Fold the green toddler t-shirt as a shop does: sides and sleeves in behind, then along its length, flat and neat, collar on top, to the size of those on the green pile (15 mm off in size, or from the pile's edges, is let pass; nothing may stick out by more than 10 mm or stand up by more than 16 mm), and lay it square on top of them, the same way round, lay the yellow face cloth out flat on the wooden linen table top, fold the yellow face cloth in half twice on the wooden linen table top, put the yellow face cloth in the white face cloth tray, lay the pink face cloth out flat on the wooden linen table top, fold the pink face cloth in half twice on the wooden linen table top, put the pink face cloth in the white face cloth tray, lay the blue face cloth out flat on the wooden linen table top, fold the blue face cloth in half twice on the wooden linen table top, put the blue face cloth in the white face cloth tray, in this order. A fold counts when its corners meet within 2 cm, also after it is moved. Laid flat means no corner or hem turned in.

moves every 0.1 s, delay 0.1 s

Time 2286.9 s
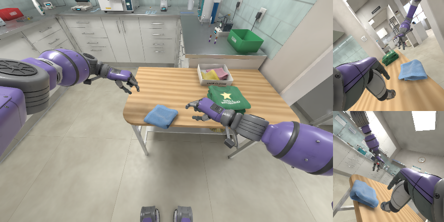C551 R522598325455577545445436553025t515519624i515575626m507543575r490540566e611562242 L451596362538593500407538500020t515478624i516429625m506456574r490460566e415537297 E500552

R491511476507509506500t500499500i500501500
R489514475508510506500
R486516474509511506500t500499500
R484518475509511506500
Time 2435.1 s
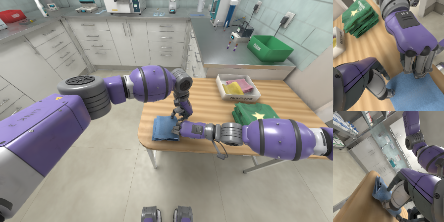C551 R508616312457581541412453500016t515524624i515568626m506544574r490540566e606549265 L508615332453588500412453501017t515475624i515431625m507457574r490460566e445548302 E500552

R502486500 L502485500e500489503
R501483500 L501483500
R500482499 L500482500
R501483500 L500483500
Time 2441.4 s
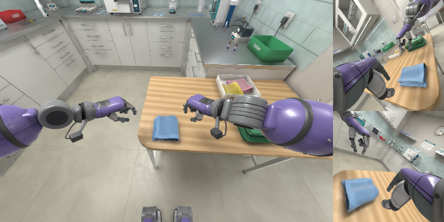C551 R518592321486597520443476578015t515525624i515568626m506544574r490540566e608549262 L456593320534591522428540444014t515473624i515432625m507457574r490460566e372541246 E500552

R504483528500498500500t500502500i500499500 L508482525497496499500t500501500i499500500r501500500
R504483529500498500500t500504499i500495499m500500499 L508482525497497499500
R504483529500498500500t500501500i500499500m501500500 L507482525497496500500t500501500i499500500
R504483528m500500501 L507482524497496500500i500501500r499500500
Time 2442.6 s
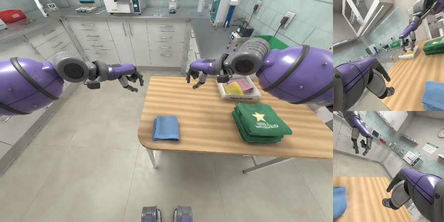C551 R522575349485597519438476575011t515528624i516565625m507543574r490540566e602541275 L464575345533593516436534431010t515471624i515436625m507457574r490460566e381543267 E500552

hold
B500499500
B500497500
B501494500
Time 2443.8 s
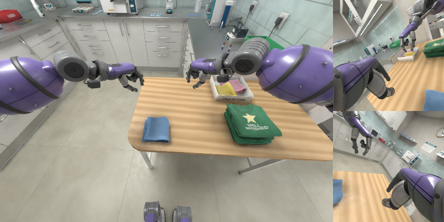C551 R522574350485597519438476575011t515528624i516565625m507543574r490540566e601541275 L464575345533593516437534431011t515472624i515435625m507457574r490460566e380543268 E500552

B505468500
B505466500
B506464500
B506463500
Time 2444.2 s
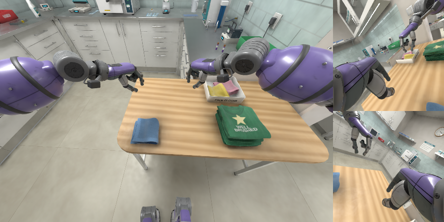C551 R522574350485597519438476575011t515528624i516565625m507543574r490540566e600541275 L464575345533593516437534431011t515472624i515435625m507457574r490460566e380543267 E500552

B507462500
L500500500 B507460500
B507459500
B506459500
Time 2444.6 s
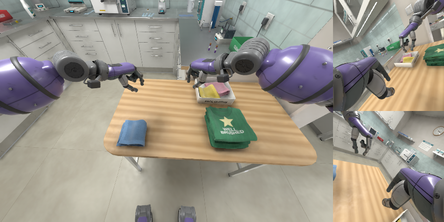C551 R522574350485597519438476575011t515528624i516565625m507543574r490540566e600541274 L464575345533593516437534431011t515472624i515435625m507457574r490460566e379543267 E500552

B506458500
B507458500
B507458500
B507458500
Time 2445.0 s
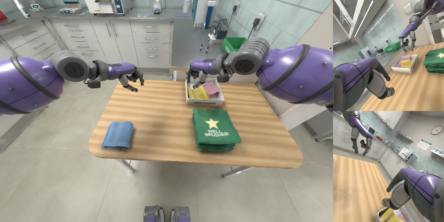C551 R522574350485597519438476575011t515528624i516565625m507543574r490540566e600541275 L464575345533593516437534431011t515472624i515435625m507457574r490460566e379543267 E500552

B507458500
B507460500
B506462500
B506463501
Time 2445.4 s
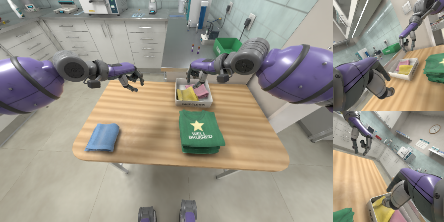C551 R522574350485597519438475575011t515528624i516565625m507543574r490540566e600541275 L464575345533593516437534431011t515472624i515435625m507457574r490460566e379543267 E500552

B506463501
B506465500
B505468499
R499500500 B505470500
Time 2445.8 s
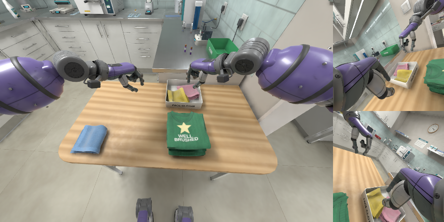C551 R522575350485597519438476575011t515528624i516565625m507543574r490540566e600541275 L464575345533593516437534431011t515472624i515435625m507457574r490460566e379543267 E500552

B505473500
B504475500
B503478500
B503481500
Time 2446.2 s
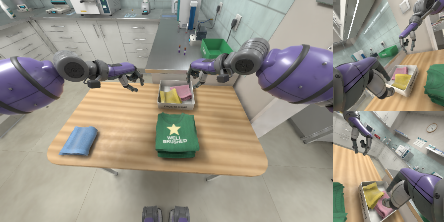C551 R522575350485597519438476575011t515528624i516565625m507543574r490540566e601541274 L464575345533593516437534431011t515472624i515435625m507457574r490460566e380543267 E500552

B503484500
B502487500
B502490500
B501493500
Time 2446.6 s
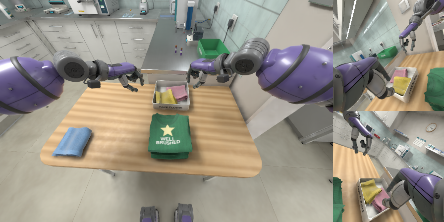C551 R522575350485597519438476575011t515528624i516565625m507543574r490540566e602541275 L464575345533593516437534431011t515472624i515435625m507457574r490460566e381543268 E500552

hold
hold
hold
R501501507 L500500506500501500500
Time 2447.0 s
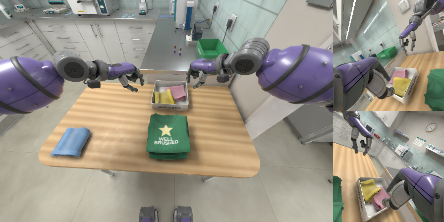C551 R522574350485597519438476575011t515528624i516565625m507543574r490540566e602541275 L464575345533593516437534431011t515472624i515435625m507457574r490460566e382543268 E500552

R503502515500499500500 L502501512
R503503522500498500500 L502502518500502500500t500497500i500503500r500500499
R502505525500498500500t500501500i500499500 L502504520500502500500t500499500i500501500
R503507526500498500500 L502505522500503500500t500497500i500502500
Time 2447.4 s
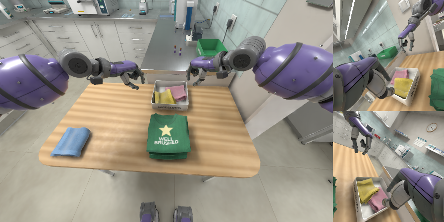C551 R523575356485597519437476574011t515528624i516565625m507543574r490540566e600541277 L465575350533593515435534432009t515470624i516436625m507457574r490460566e384544271 E500552

R503509526500498500500 L502507522500503500500t500494499i500505499m500500498r500500498
R502511527500498500500 L502508522t500499500i500501500m499500500r500500501
R501514526500498500500i499500500 L502510520501502499500t500503501i500498501r500500501
R500516523500498500500 L502513518t500504501
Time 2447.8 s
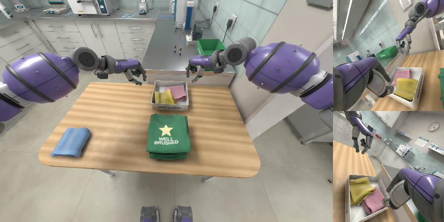C551 R524579367484597518435476572009t515529624i516564626m507543574r490540566e594543282 L466578359534593514433534434005t515467624i516438625m506457573r490460565e389547277 E500552

R499518521500498500500 L502516516502501500500m500500501
R498521519 L503518515502501500500
R497523517500499500500 L502520513502501500500
R496524515500499500500 L502521511502501500500
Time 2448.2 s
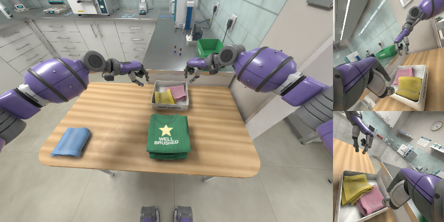C551 R524587375483597517433476570010t515529624i515565626m507543574r490540566e587546287 L467585366535593515431536437009t515470624i516436626m506457574r490460566e395551281 E500552

R496522513501499500500e485507507 L501519509
R496521509501499500500 L501519507502500500500
R497517507 L501515505
R498511504 L501510503
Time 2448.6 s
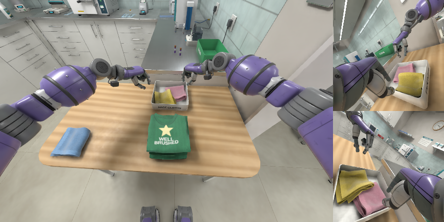C551 R522596380483597517432476569010t515529624i515565626m507543574r490540566e581550290 L467593369535592517431537438009t515470624i516436626m506457574r490460566e399555282 E500552

hold
hold
hold
hold
L502499499497501502500t500501500i499499500
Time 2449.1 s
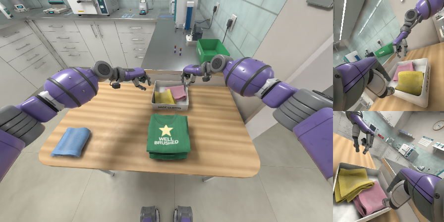C551 R522598381483597517432476569010t515529624i515565626m507543574r490540566e579551291 L467595370535592517431538438009t515470624i516436626m506457574r490460566e400557282 E500552

L505499498495502504500t500502500e504490509
L508499498492503505500i499498500e508487512
L510501497490504506500
L514500497489505507500t500503500i500497500
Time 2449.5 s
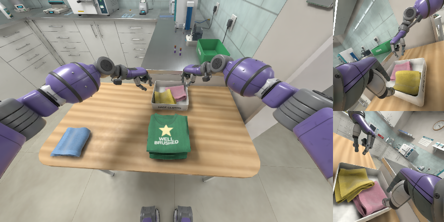C551 R522598381483597517432476569010t515529624i515565626m507543574r490540566e579551291 L470594368529595506427527438012t515472624i515434626m506457574r490460566e403553287 E500552

L518502496488505508500t500501500i500499500
L521501497488504509500t500504500i500497500
L524502496487505509500t500501500i500499500
L526502496487505509500t500504500i500496500
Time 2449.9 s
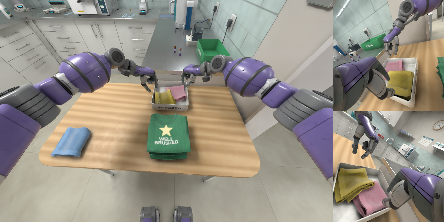C551 R522598381483597517432476569010t515529624i515565626m507543574r490540566e579551291 L477595367519598491421510439015t515475624i515432626m506457574r490460566e411549292 E500552

L529503496487505509500t500501500i500498500
L531505496489504508500t500503500i500496500
L534509495492503506500
L536518495496501503500
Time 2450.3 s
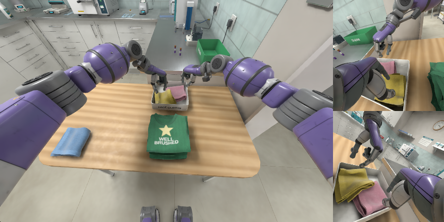C551 R522598381483597517432476569010t515529624i515565626m507543574r490540566e579551291 L488597364507596473417491444020t515477624i515429626m506457574r490460566e427545300 E500552

L537525495
L529529495
L518529496
L508529497
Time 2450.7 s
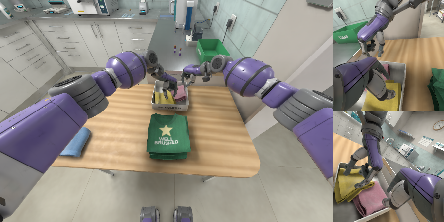C551 R522598381483597517432476569010t515529624i515565626m507543574r490540566e579551291 L501609362505595470417488445021t515478624i515428626m506457574r490460566e442550301 E500552

L503524498
L501515498
hold
hold
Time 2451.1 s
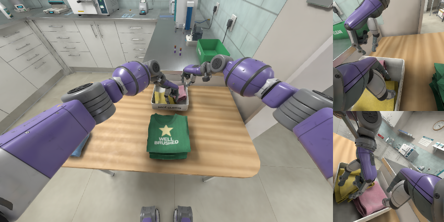C551 R522598381483597517432476569010t515529624i515565626m507543574r490540566e579551291 L503615361506595471417488445021t515478624i515428626m506457574r490460566e445553300 E500552

hold
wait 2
L500501501
L500504501501500499500e499499501
L500506501501500498500
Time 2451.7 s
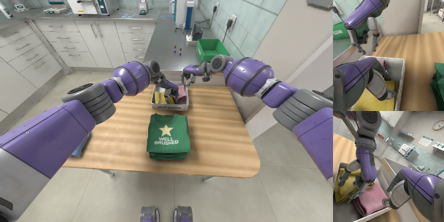C551 R522598381483597517432476569010t515529624i515565626m507543574r490540566e579551291 L503616361506596471417489445021t515478624i515428626m506457574r490460566e445553300 E500552

L499506501502500497500
L500505501502500497500
L500506500
L501505500
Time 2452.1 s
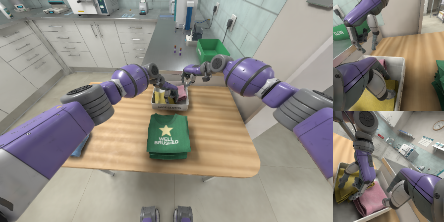C551 R522598381483597517432476569010t515529624i515565626m507543574r490540566e579551291 L503618361509596473417493445021t515478624i515428626m506457574r490460566e444554300 E500552

L500505500
L500504500
L500504500t501501500
hold
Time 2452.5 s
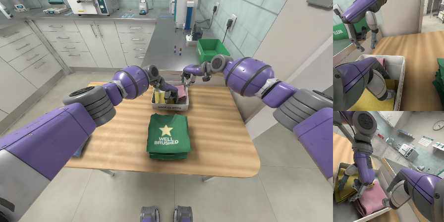C551 R522598381483597517432476569010t515529624i515565626m507543574r490540566e579551291 L503619362509596473417493445022t515479624i515428626m506457574r490460566e445555299 E500552

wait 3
Li499500499
L500502499
hold
hold
L500503499
hold
hold
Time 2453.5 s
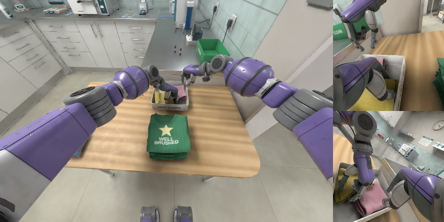C551 R522598381483597517432476569010t515529624i515565626m507543574r490540566e579551291 L503620362509596474417493445022t515479624i515428625m506457574r490460566e445555299 E500552

Li500500501
hold
Lt500499500
Li501500500
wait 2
L500503499499500501500
L500504500498500502500
L501504500498500502500
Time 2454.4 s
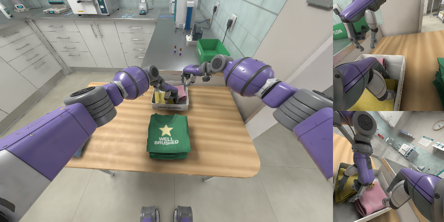C551 R522598381483597517432476569010t515529624i515565626m507543574r490540566e579551291 L503620361508596473417492445022t515478624i516427626m506457574r490460566e447555299 E500552

Li499501499
hold
Li499500500
L500502498500502500500t500497500i500501500
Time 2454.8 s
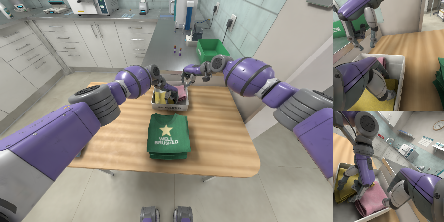C551 R522598381483597517432476569010t515529624i515565626m507543574r490540566e579551291 L503620362507596472417490445021t515479624i515428625m506457574r490460566e448554300 E500552

L500502497501505499500t501491499i501507499m500500498r500500498
L500502497500508499500t501486497i502514497m500500497r500500497
L500503497499510500500t501485497i502514497m500500497r500500497
L501503497499510502500t500487497i501511498m500500497r500500497
